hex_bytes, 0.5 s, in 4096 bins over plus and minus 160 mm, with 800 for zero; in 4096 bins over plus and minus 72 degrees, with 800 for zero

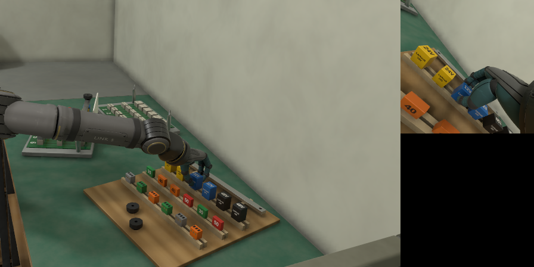R 48 541 968, 19 97 17, 74 -25 62, 19, tips 13 24 105, 21 55 105, 6 55 105. Base. Camera 590, 4 39 92, 99 -11 0

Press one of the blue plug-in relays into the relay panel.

8D48D26008037FD80EF37800800800800800800800800800800800800
